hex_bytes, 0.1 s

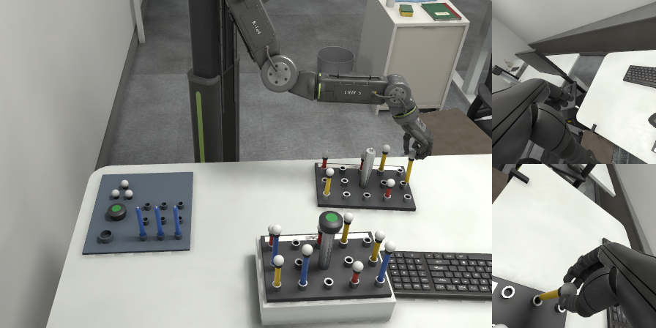R 459 823 1026, -8 100 1, 93 8 -37, 14, tips 13 24 105, 20 51 105, 5 52 105, -9 36 47, -18 35 42. L 464 344 1149, 0 100 0, -89 0 46, 81, tips 13 10 103, 18 -89 104, 3 -90 105, -11 -90 102, -24 -88 86. Base. Camera 957, 0 64 76, 100 -1 0

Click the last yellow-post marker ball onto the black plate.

80E7E780E800800800FEC800800800800800800800800800800800800800800800800800800800800800000800800800800800800800800800800800800800800800800800800
